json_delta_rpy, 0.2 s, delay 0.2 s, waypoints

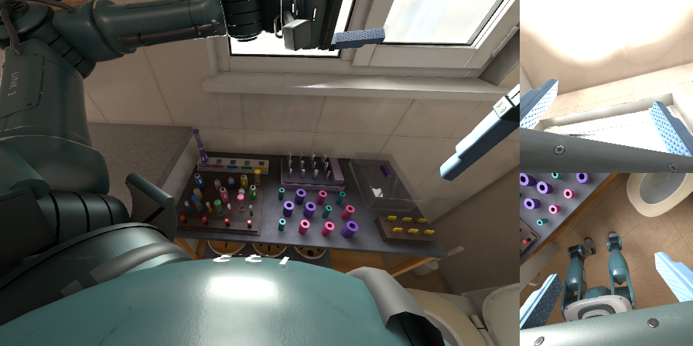R 328 -129 467, 0 0 -100, 0 -100 0, 110. L 472 63 602, 43 -90 10, 49 14 -86, 110. Base. Head 32 47. Camera 97 42 604, 58 36 -73, 53 -85 0

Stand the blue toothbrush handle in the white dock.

{"right": {"position": {"x": 0.0, "y": 0.2, "z": 0.8}}, "left": {"position": {"x": 63.6, "y": 82.8, "z": -76.4}, "rotation": {"roll": -28.4, "pitch": 56.8, "yaw": 11.9}}, "base": {"forward": 0.4, "left": -0.4, "turn_left": 0.0}, "head": {"pan": -0.7, "tilt": -0.4}}
